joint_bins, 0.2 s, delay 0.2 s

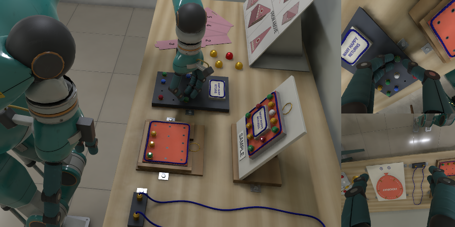R joints -44 107 100 107 114 -111 -57, 359 -415 264, 0 0 -100, 0 100 0, 126, tips 0 -75 146, 12 74 147, -12 74 147. L joints 103 53 -69 106 -92 91 -56, 482 89 42, 1 0 -100, -67 -74 -1, 17, tips 0 17 145, 12 -17 146, -12 -16 146. Torso joints 384. Base. Camera 544 -755 744, -9 73 -68, 99 15 3

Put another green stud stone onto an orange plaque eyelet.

128 128 128 128 128 128 128 255 128 128 128 128 128 128 128 128 128 127 127 127 127 127 127 128 34 128 128 128 128 128 128 128 128 128 128 128 128 128
